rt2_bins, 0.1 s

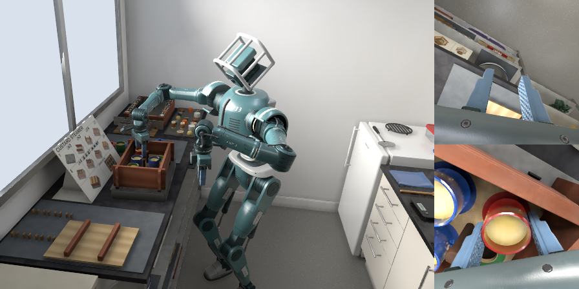R 447 -296 925, 0 0 -100, 6 -100 0, 55. L 448 302 1087, 0 0 -100, 37 93 0, 34. Base. Camera 1108 1330 1838, -52 -73 -44, -83 55 6

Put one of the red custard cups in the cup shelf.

0 128 128 127 128 128 128 91 128 128 128 128 128 128 175 128 128 128
